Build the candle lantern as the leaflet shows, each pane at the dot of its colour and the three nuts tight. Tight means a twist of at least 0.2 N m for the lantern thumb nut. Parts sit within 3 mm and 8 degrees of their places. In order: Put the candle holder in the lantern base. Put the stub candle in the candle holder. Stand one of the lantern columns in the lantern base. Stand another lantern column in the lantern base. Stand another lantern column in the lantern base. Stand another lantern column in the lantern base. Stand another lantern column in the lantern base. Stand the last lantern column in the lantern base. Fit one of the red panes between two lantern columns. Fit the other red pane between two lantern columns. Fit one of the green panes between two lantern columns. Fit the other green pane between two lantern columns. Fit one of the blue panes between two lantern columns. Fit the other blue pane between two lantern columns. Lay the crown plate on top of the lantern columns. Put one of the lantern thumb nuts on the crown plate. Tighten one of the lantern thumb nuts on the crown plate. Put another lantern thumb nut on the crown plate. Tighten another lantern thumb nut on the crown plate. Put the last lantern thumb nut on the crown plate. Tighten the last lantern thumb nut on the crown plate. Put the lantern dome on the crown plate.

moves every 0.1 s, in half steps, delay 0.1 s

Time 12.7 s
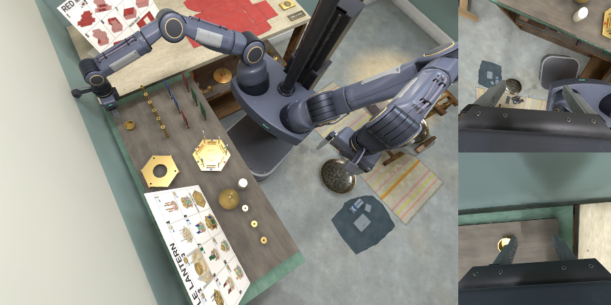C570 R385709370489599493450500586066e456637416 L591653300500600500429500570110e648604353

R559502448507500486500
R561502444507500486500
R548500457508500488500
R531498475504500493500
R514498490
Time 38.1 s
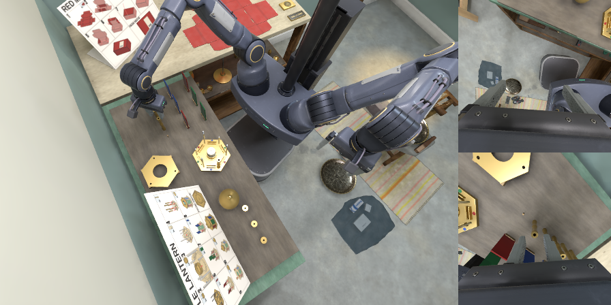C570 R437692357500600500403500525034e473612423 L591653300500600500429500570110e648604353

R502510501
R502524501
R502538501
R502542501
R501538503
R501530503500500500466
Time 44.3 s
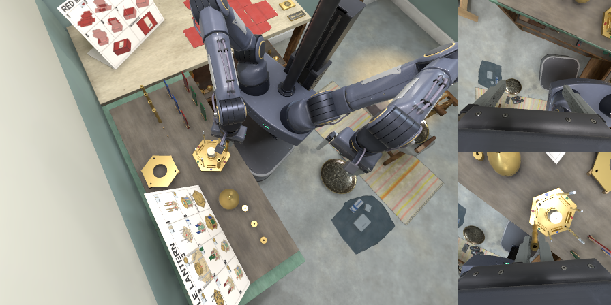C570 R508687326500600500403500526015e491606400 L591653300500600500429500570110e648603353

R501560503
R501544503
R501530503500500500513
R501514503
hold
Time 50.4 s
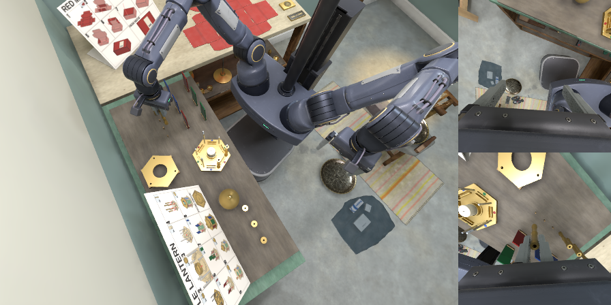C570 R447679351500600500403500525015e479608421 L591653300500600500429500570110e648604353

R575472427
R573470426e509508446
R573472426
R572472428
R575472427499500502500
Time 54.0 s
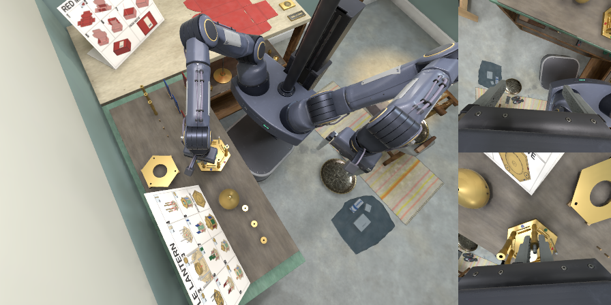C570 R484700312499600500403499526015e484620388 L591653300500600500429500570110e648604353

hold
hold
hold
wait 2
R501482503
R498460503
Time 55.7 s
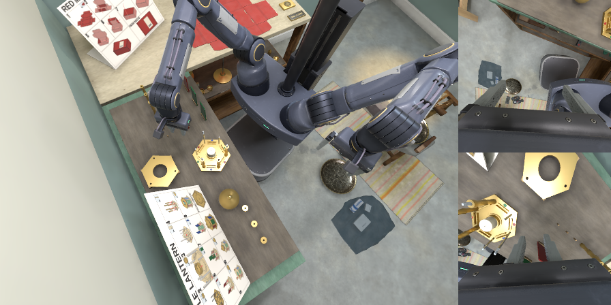C570 R459688340499600500403500526034e478611412 L591653300500600500429500570110e648604353

R425508584
R426506583
R427506584
R429506582
R429506582
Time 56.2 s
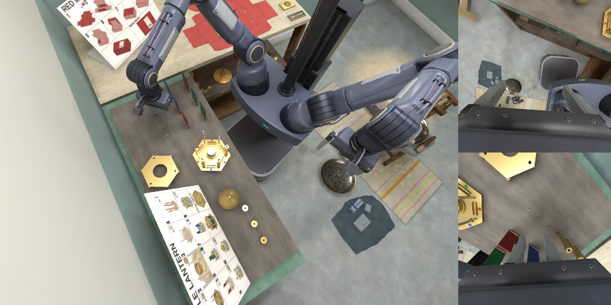C570 R439691361500600500403500525034e476610426 L591653300500600500429500570110e648604353

R432506577
R447504561500500500500
R463504545e488510521
R482502524e491508513
Re495502504
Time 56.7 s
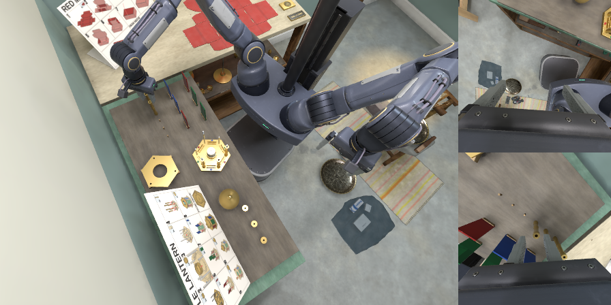C570 R425692376500600500403500525034e474611433 L591653300500600500429500570110e648604353

hold
hold
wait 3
R503498499
hold
hold
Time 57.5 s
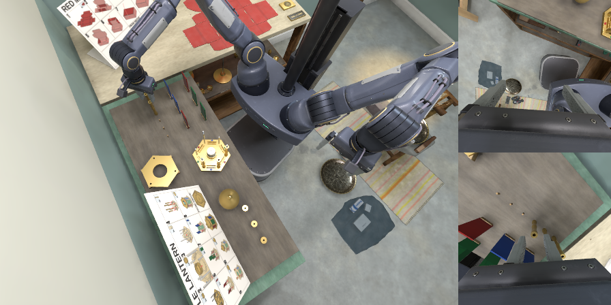C570 R425692377500600500403500525034e474611434 L591653300500600500429500570110e648603353

hold
R502510501
R502522501
R502536501
R502542501
R501540503
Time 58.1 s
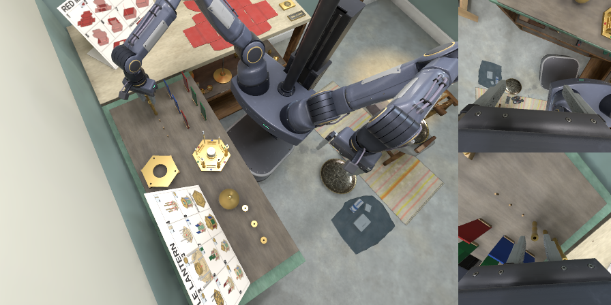C570 R425696376500600500403500525034e473612433 L591653300500600500429500570110e648603353

R501530503500500500466
R502516501
R502506501
hold
hold
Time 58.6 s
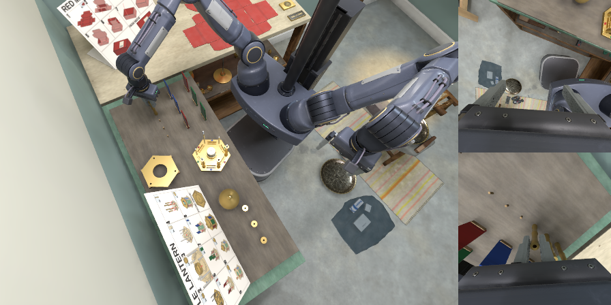C570 R425703376500600500403500525015e471614433 L591653300500600500429500570110e648603353

hold
hold
R502480501
R502456501
R506422499
R513406494
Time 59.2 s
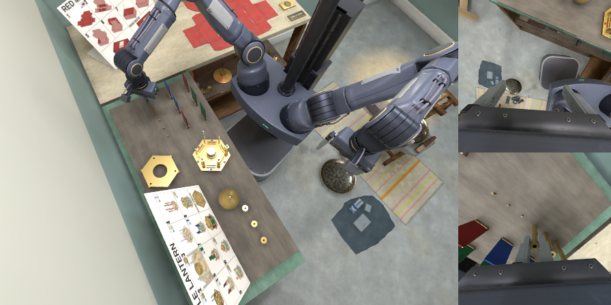C570 R425698376500600500403500525015e472613433 L591653300500600500429500570110e648603353

R542412480
R571434466
R592454456
R598466454
R599470453
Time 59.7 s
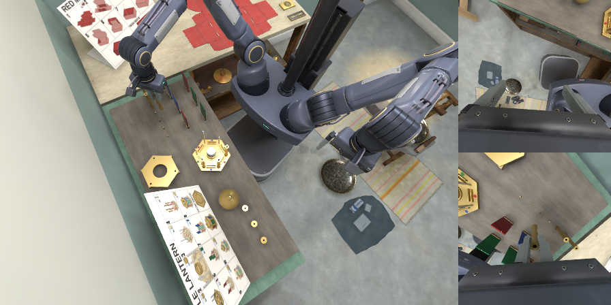C570 R441680369500600500403500525015e481606434 L591653300500600500429500570110e648603353

R599472453
R603478451
R601490452e511496483
R603498451e506498477
R601502452
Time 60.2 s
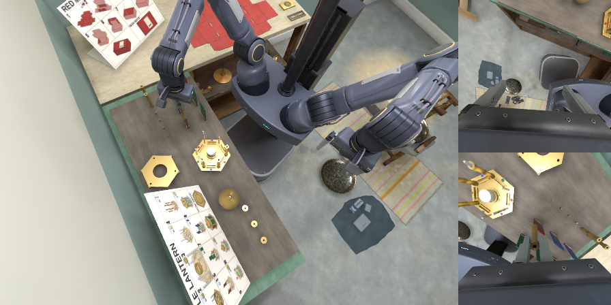C570 R466675356500600500403499526015e487602431 L591653300500600500429500570110e648604353

R603504451
R603506451
R603506451
R596508453
R572516468
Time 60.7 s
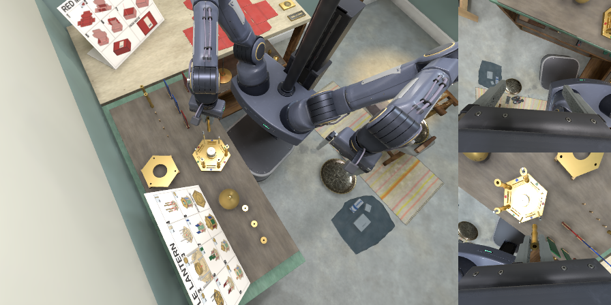C570 R492677343500600500403499525015e489601421 L591653300500600500429500570110e648604353

R543522483
R516516494
hold
R501498503
hold
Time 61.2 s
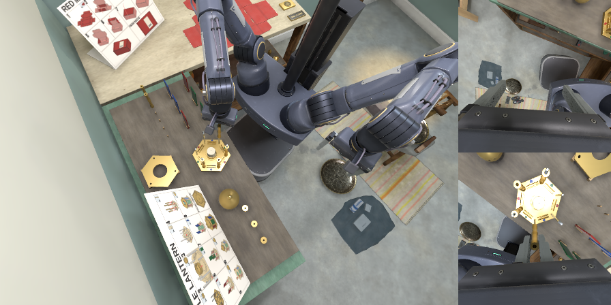C570 R500681339500600500403500525015e490602414 L591653300500600500429500570110e648604353

hold
hold
hold
R499498504
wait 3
R501504503
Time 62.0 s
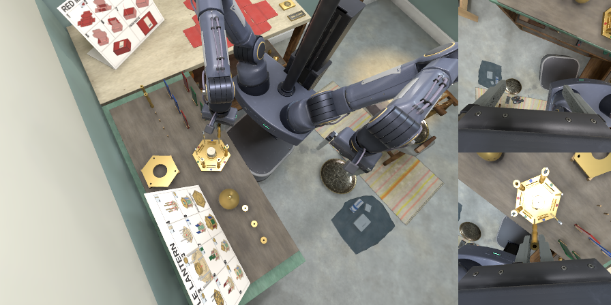C570 R500681340500600500403500525015e490602415 L591653300500600500429500570110e648604353

R501510503
R499510502
R499508502
R501508503
R501510503
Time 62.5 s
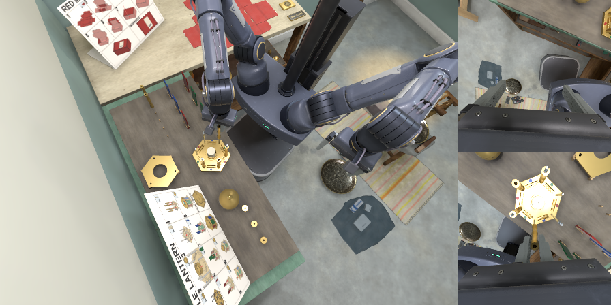C570 R500683340500600500403500525015e489602414 L591653300500600500429500570110e648604353

R501506503
hold
hold
R501516503
R501536503
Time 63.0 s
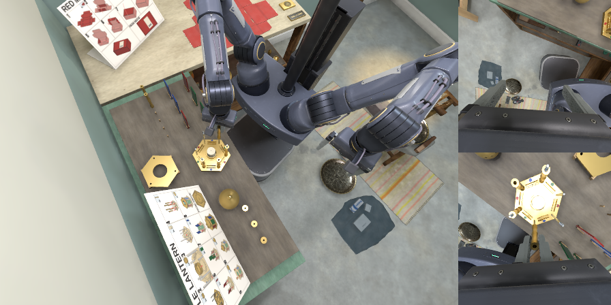C570 R500684340500600500403500525015e489603414 L591653300500600500429500570110e648604353

R501558503
R501566503
R501556503e483518479
R502536501500500500513
R502516501
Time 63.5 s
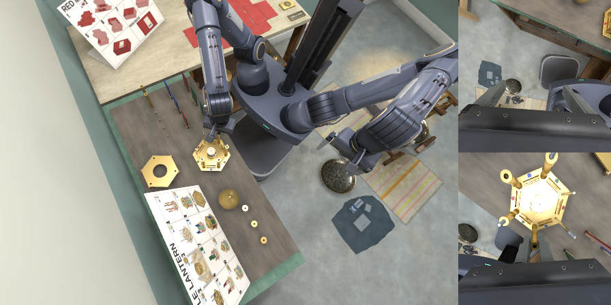C570 R500699340500600500403500525015e486606409 L591653300500600500429500570110e648604353

R501506503
hold
hold
hold
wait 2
R501478503
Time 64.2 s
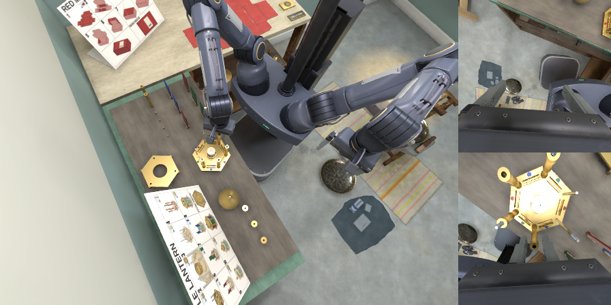C570 R500700340500600500403500525028e485607408 L591653300500600500429500570110e648604353

R498456503498500499506
R484432513
R463424526
R435442541
R414474553
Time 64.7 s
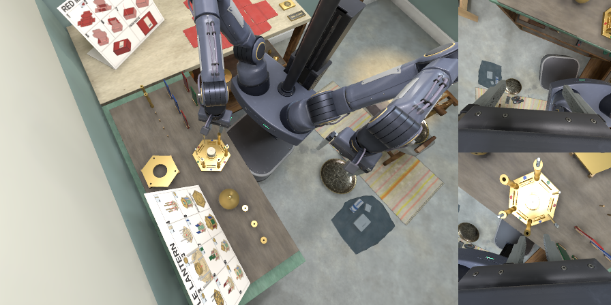C570 R495687343500600499403500525034e487603415 L591653300500600500429500570110e648604353

R402500560
R400508561
R402510560
R402508560
R401508562
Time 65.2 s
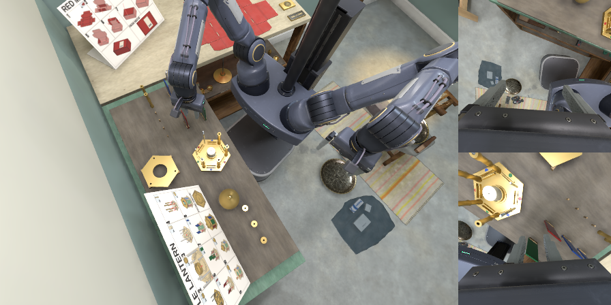C570 R470687357501600500403501525034e486602429 L591653300500600500429500570110e648604353

R400510561
R401510559
R402510560e479516520
R404510561e476518518
R402510560e474520514
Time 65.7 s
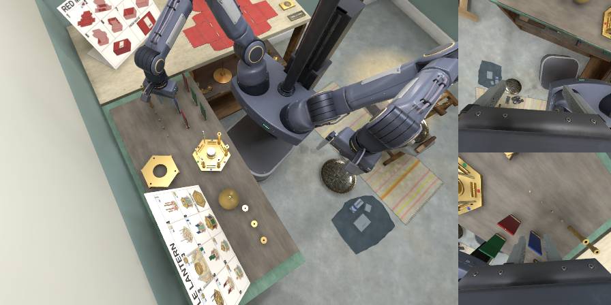C570 R444690372501600500403501525034e482605435 L591653300500600500429500570110e648604353

R404508558e472522510
R407508556
R427508545
R450504532501500503500
R475502519
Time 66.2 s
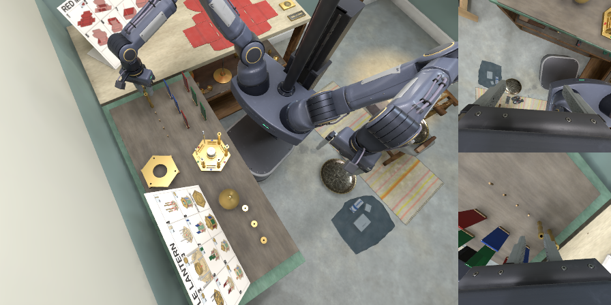C570 R422692385501600500403501525034e475610438 L591653300500600500429500570110e648604353

hold
R502498501
hold
hold
hold
R503498499
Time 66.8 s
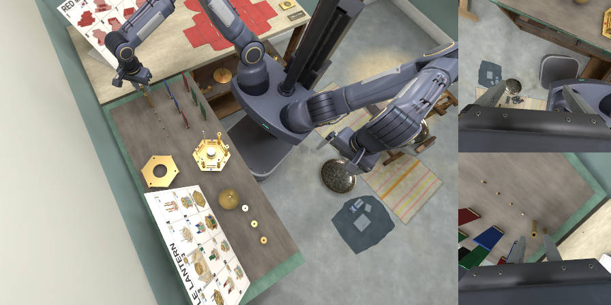C570 R419692387500600500403500525034e474611438 L591653300500600500429500570110e648604353

hold
R503498499
hold
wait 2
R502510501
R502522501
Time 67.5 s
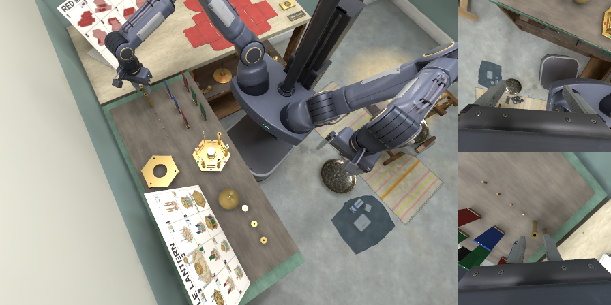C570 R420692386500600500403500525034e474611438 L591653300500600500429500570110e648604353

R502536501
R502542501
R502540501
R503530502500500500466
R503516502
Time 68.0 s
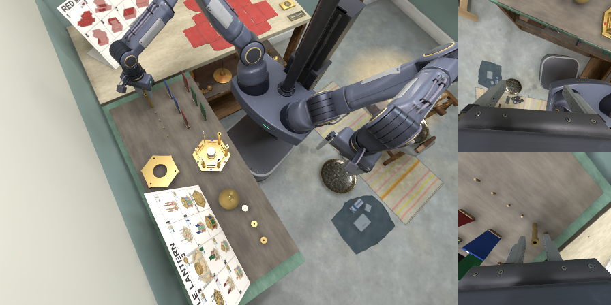C570 R420701386500600500403500525034e472613437 L591653300500600500429500570110e648604353

R502506501
hold
hold
hold
hold
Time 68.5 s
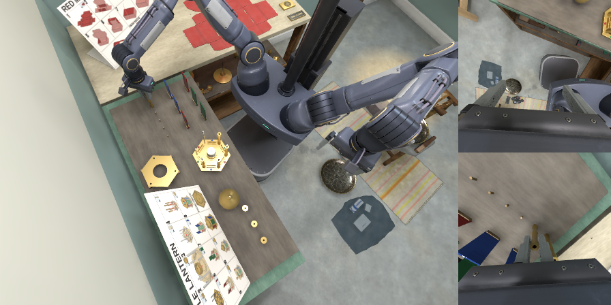C570 R420703386500600500403500525015e471614437 L591653300500600500429500570110e648604353

hold
R502480501
R502456501
R504424498
R511410491
R532422466
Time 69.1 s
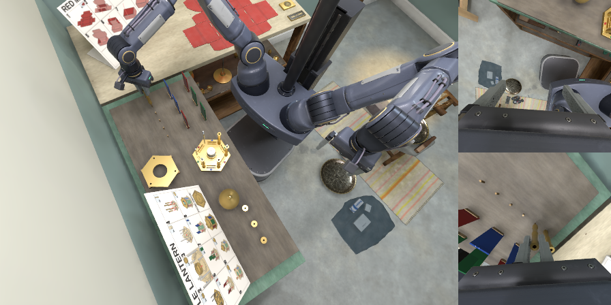C570 R420693386500600500403500525015e474612437 L591653300500600500429500570110e648604353

R555446443
R571470425
R576484421
R578488420e502498472
R576490421
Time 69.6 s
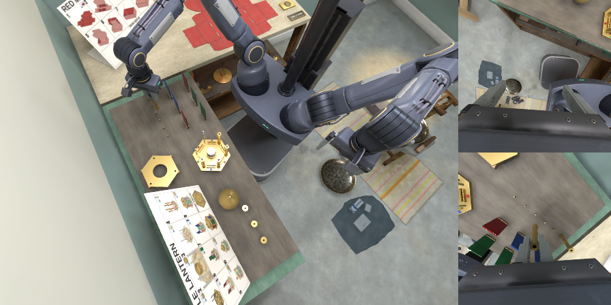C570 R435683369500600500403500525015e479607433 L591653300500600500429500570110e648604353

R576490421498502499500
R576490421
R575490420
R576488418
R575488420
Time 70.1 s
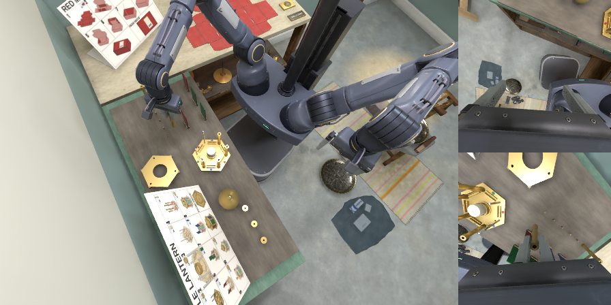C570 R455681348500600500403500526015e479607423 L591653300500600500429500570110e648604353

R578490419
R575490423
R570492427
R553504446
R530516469
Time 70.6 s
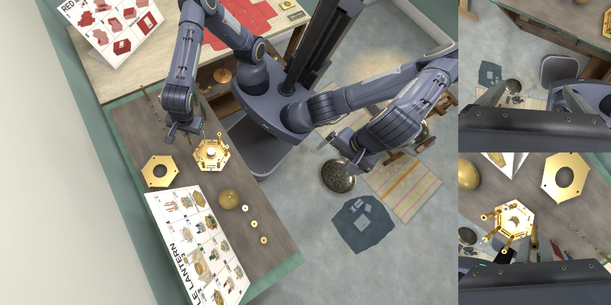C570 R474678328500600500403500526015e482609407 L591653300500600500429500570110e648604353

R512514489498500499500
hold
hold
hold
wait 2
R498498503
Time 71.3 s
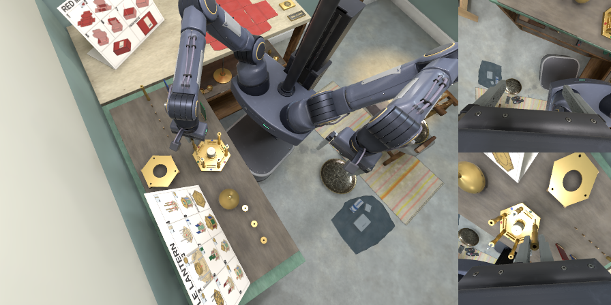C570 R476681326501600500403501526015e483611403 L591653300500600500429500570110e648604353

hold
hold
R501498503
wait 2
R501504503
R503508502
R502510504
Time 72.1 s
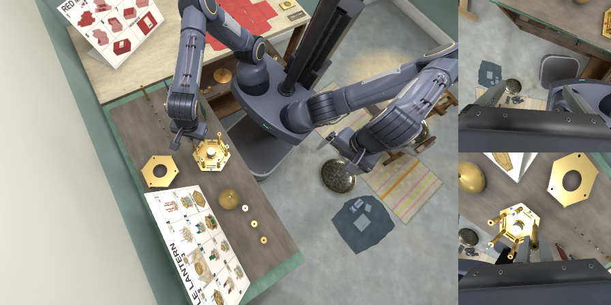C570 R476681326501600500403501526015e483611403 L591653300500600500429500570110e648604353

R501508503
R499508502
R502508501
R501506503
hold
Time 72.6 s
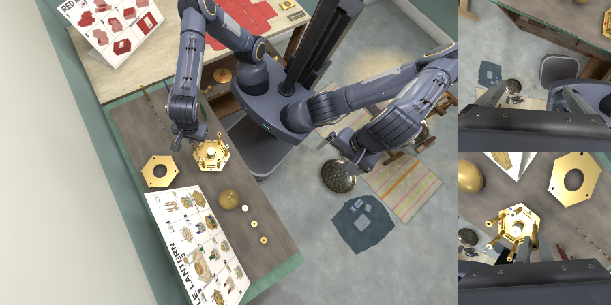C570 R476684326501600500403501526015e482611403 L591653300500600500429500570110e648604353

hold
hold
R501516503
R501536503e487514494
R501558503
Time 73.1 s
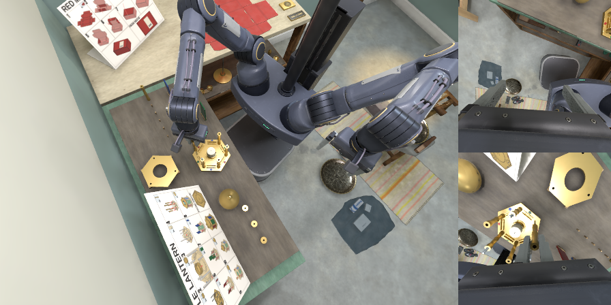C570 R476687326501600500403501526015e482611403 L591653300500600500429500570110e648604353

R502566501
R502556501
R501536503500500500513
R501518503
hold
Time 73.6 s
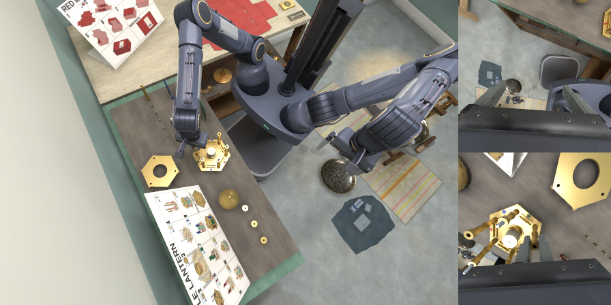C570 R476700326501600500403501526015e479615400 L591653300500600500429500570110e648604353

hold
hold
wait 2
R501480503
R497460505500500500506
R483444522500502500500
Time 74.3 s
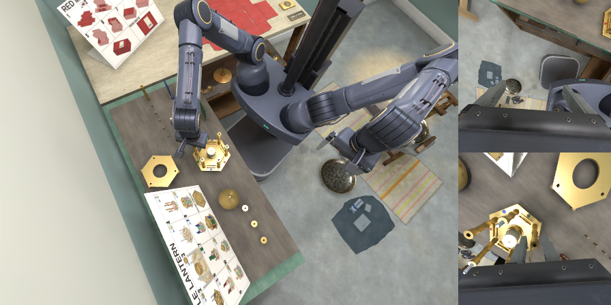C570 R476698326501600500403501526028e479615400 L591653300500600500429500570110e648604353

R463444545500504500500
R443464568500506500500
R431488582500508500500
R425500587500510500500
R424502589500510500500
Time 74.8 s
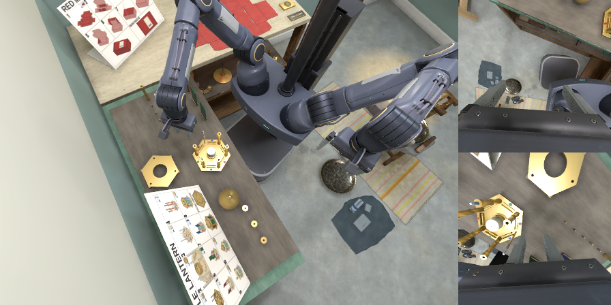C570 R464689340501600500405501531034e479610412 L591653300500600500429500570110e648604353

R427504588500510500500e492494559
R427504588502508501500e492496555
R425504587502508501500
R426502585500510500500
R425502587500510500500
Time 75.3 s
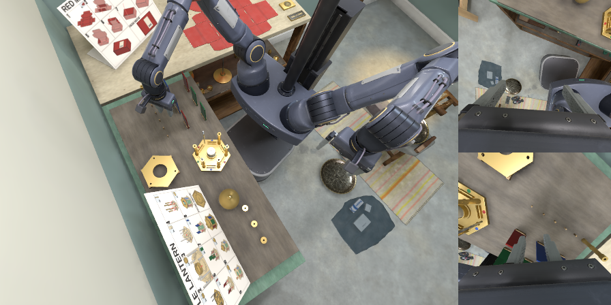C570 R444691362501600500408501538034e478608427 L591653300500600500429500570110e648603353

R424502589502510501500
R428504587502508501500
R429504585499508502500
R429502585499508502500
R432500580502508501500
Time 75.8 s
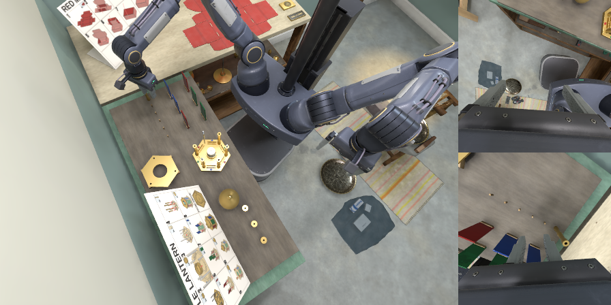C570 R424692384500600499411501546034e477609437 L591653300500600500429500570110e648603353

R446502563502508501500
R462502547
R482500524
R496498509
R502498501
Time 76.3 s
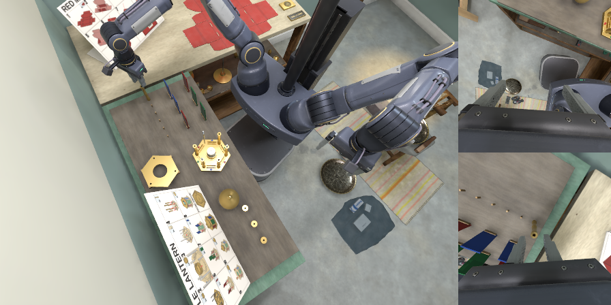C570 R414692396500600500413500549034e475611440 L591653300500600500429500570110e648603353

hold
hold
hold
R503498499
hold
R503498499
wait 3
R503510502
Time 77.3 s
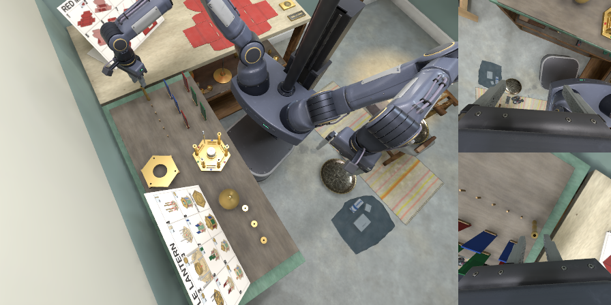C570 R414692396500600500413500549034e475611440 L591653300500600500429500570110e648603353

R503522502
R503536502
R502542501500502500500
R502540501e485516504
R502530501e488514504
